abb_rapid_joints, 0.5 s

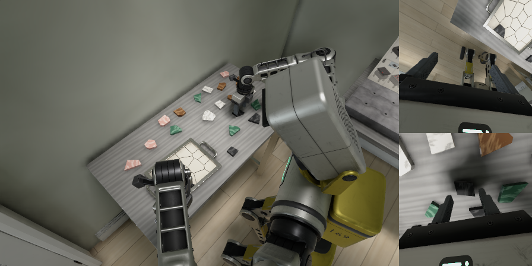R joints 94 80 -112 107 85 -72 43, 370 -405 848, 0 0 -100, -26 -97 0, 55. L joints -28 131 46 121 -54 81 -126, 339 218 1081, 0 0 -100, 0 -100 0, 110. Torso joints 396. Base. Camera 179 394 1766, 26 -51 -82, -89 -46 0
T_ROB_R: MoveAbsJ [94.0,80.5,-112.4,107.3,84.8,-72.1,42.5], vmax, fine, tool0;
T_ROB_R: g_MoveTo 54.7;
T_ROB_L: MoveAbsJ [-27.5,130.6,46.1,121.3,-54.1,80.8,-126.3], vmax, fine, tool0;
T_ROB_L: g_MoveTo 110.0;
Set_torso [395.5];
Set_base [0.0,0.0,0.0];

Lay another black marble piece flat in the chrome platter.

T_ROB_R: MoveAbsJ [90.5,78.5,-113.6,105.1,83.6,-67.7,42.7], vmax, fine, tool0;
